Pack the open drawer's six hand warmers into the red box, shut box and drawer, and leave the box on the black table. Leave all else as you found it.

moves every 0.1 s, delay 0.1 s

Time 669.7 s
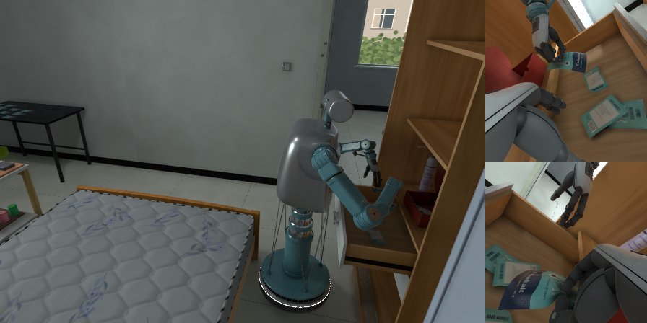C525 R692729607505600508550491586000t517530606i520546606m507545563e632694529 L693724666499600500475500597096t515512623i521394624m504394625e643702737

hold
hold
hold
hold
hold
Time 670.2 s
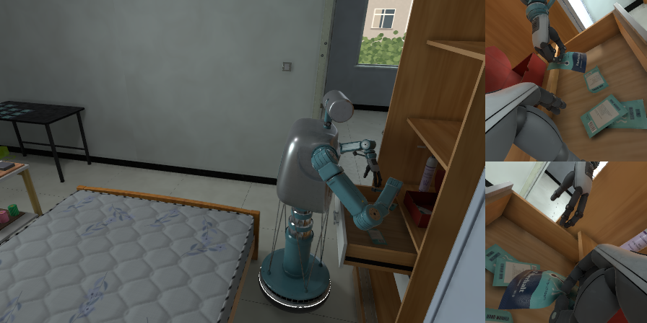C525 R692729607505600508550491586000t517530606i520546606m507545563e632694529 L693724666499600500475500597096t515512623i521394624m504394625e643702737

hold
hold
hold
hold
hold
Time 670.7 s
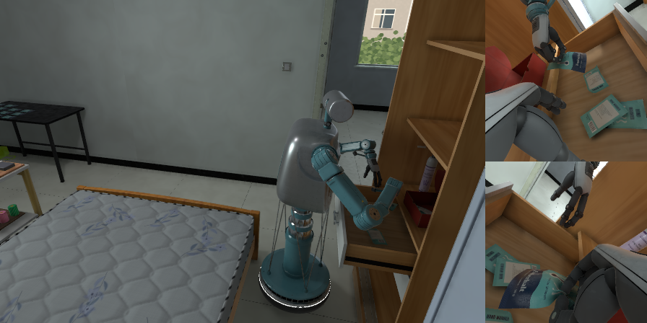C525 R692729607505600508550491586000t517530606i520546606m507545563e632694529 L693724666499600500475500597096t515512623i521394624m504394625e643702737

hold
hold
hold
hold
hold
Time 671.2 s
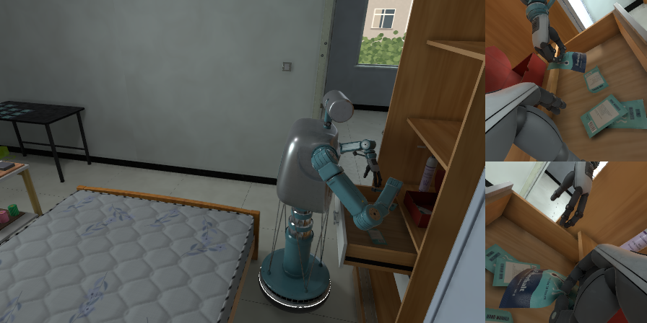C525 R692729607505600508550491586000t517531606i520546606m507545563e632694529 L693724666499600500475500597096t515512623i521394624m504394625e643702737

hold
hold
hold
hold
hold
